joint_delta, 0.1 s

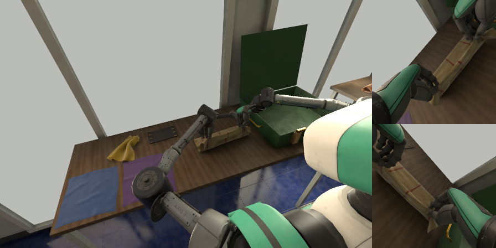R joints 98 39 -88 93 -111 67 -137, 594 -97 97, -9 -1 -100, 96 26 -9, 0, tips 17 43 123, 24 54 126, 4 50 124, -12 47 122, -27 48 110. L joints 89 39 -76 96 63 -74 41, 582 92 98, -10 2 -99, -96 27 10, 0, tips 17 -45 122, 22 -57 125, 5 -53 124, -13 -51 122, -27 -53 110. Torso joints 225. Base. Camera 7 337 700, 75 -18 -63, -29 -95 -8

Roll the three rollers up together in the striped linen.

R503466505432527506459500t501523489i496483493m501493496r500500500l500500500 L510465502436511492471501t502481490i498516494m500504498r500500500l500500500 B500500500
